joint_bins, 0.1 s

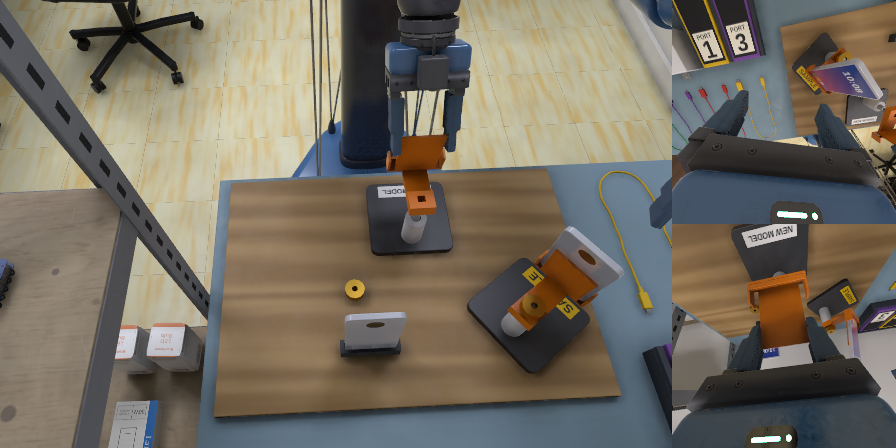R joints -40 -1 117 -18 -90 35, 450 -1 1027, 51 1 -86, -1 100 1, 59. L joints 6 32 86 2 -112 154, 622 269 1086, 10 -2 -99, -35 -93 -2, 94. Torso joints 816. Base. Camera 838 -128 1509, -49 1 -87, 5 100 -1

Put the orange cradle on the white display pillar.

128 127 126 128 130 129 138 128 128 128 128 128 128 255 128 128 128 128
